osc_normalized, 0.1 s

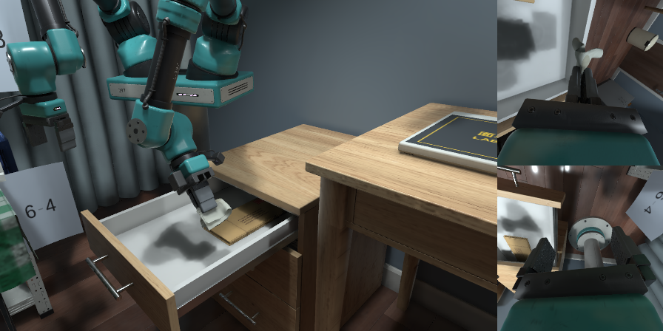R 585 20 751, 0 0 -100, 0 -100 0, 94. L 547 421 637, 22 57 -79, 28 74 61, 5. Camera 1087 784 1011, -83 -39 -40, -42 91 -3

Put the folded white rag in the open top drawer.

[0.000, 0.000, 0.000, 0.000, 0.000, 0.000, -1.00, 0.006, -0.004, -0.109, 0.003, -0.001, -0.004, 1.00]
